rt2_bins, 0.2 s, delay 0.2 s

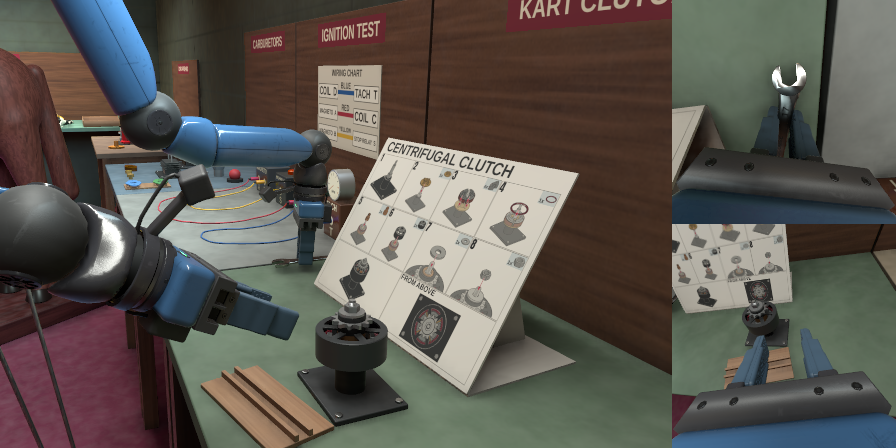R 529 -25 1006, 54 69 -48, 79 -62 0, 44. L 351 562 866, -6 -3 -100, -47 88 0, 19. Base. Camera 744 -508 1234, -28 93 -25, 96 30 2

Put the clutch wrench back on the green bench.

0 128 128 128 128 128 128 135 126 126 123 128 128 130 239 128 128 128
